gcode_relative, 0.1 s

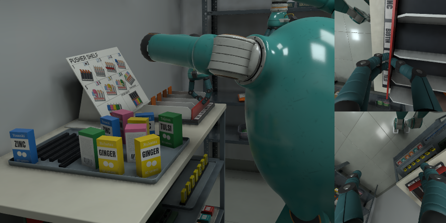R 311 -206 247, 1 -1 -100, 0 100 -1, 126, tips 0 -75 146, 12 74 147, -12 74 147. L 501 9 57, -13 -5 -99, 75 64 -14, 0, tips 0 8 144, 12 -7 147, -12 -7 146. Base. Camera -626 830 400, 83 -48 -27, -51 -86 -4

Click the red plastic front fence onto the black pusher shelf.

T2 M100 (thumb) 0.0 8.1 3.0
T2 M100 (index) 0.0 -8.0 2.0
T2 M100 (middle) 0.0 -7.0 2.0
